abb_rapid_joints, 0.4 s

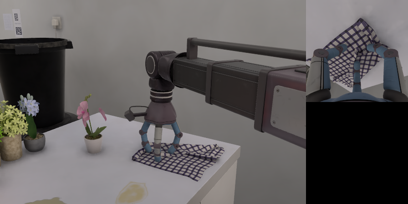R joints -17 112 112 2 -90 35, 683 204 996, -1 3 -100, 95 -31 -2, 56, tips 0 -36 146, 31 18 147, -31 18 146. Torso joints 762. Camera -77 369 1367, 94 -18 -28, -19 -98 0
MoveAbsJ [-17.1,112.1,112.1,1.8,-89.9,35.4], vmax, fine, tool0;
g_MoveTo 55.6;
Set_thumb [0.0,-35.8,146.2];
Set_index [31.2,18.1,146.8];
Set_middle [-30.6,18.0,146.1];
Set_torso [762.1];

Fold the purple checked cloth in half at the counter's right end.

MoveAbsJ [-16.9,112.3,112.3,1.8,-89.9,35.1], vmax, fine, tool0;
g_MoveTo 45.6;
Set_thumb [0.0,-30.3,146.4];
Set_index [26.2,15.1,146.8];
Set_middle [-26.4,15.8,146.1];
